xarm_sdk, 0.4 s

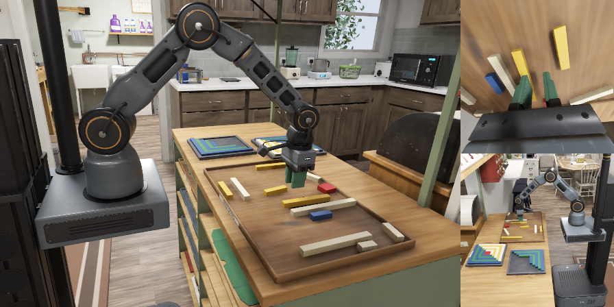R 549 -105 69, -1 1 -100, 4 100 1, 23. Base. Camera 103 -757 435, 33 88 -35, 94 -35 2
arm.set_servo_cartesian([548.9, -105.3, 69.2, 179.5, -0.4, 177.5])
arm.set_gripper_position(209)
base.move(0.0, 0.0, 0.0)

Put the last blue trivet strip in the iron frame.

arm.set_servo_cartesian([563.8, -193.6, 65.7, 180.0, -0.3, 177.3])
